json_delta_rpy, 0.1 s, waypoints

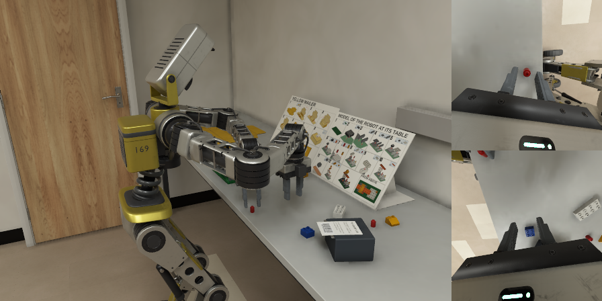R 370 -330 112, 0 0 -100, 99 15 0, 40. L 286 -191 32, -6 -20 -98, -95 30 0, 36. Base. Camera -233 -1291 644, 34 89 -32, 93 -37 -4

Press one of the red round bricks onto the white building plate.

{"right": {"position": {"x": 0.1, "y": 0.1, "z": -0.5}, "rotation": {"roll": -0.1, "pitch": 0.3, "yaw": 0.0}}, "left": {"position": {"x": 0.0, "y": 0.0, "z": -12.0}}, "base": {"forward": 0.2, "left": 0.0, "turn_left": 0.0}}
